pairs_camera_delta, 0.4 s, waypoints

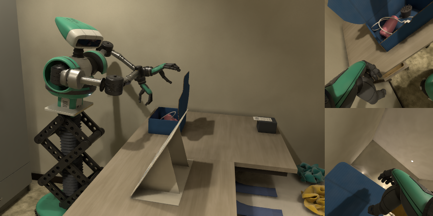R 73 -197 1891, 81 58 -2, 54 -77 -33, 78, tips 15 0 124, 21 93 125, 4 93 126, -12 94 121, -28 95 107. L -137 -41 2236, -32 90 31, -93 -36 8, 34, tips 15 -22 124, 22 -71 126, 3 -71 125, -13 -70 122, -28 -73 110. Base. Camera 1462, 3 -96 -27

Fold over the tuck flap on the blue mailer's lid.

R: position x=+64 y=+4 z=+12 rotation rx=-1.7 ry=+1.7 rz=-7.9 grip=-1 thumb thumb_x=+0 thumb_y=+0 thumb_z=+0 index index_x=+0 index_y=+0 index_z=+0 middle middle_x=+0 middle_y=+0 middle_z=+0 ring ring_x=+0 ring_y=+0 ring_z=+0 little little_x=+0 little_y=-1 little_z=+0 | L: position x=+0 y=+0 z=+0 grip=+5 thumb thumb_x=+0 thumb_y=+2 thumb_z=+0 index index_x=+0 index_y=-2 index_z=+0 middle middle_x=+1 middle_y=-3 middle_z=-1 ring ring_x=+0 ring_y=-5 ring_z=+0 little little_x=+0 little_y=-3 little_z=+0 | base forward=+0 left=+0 turn_left=+0.0
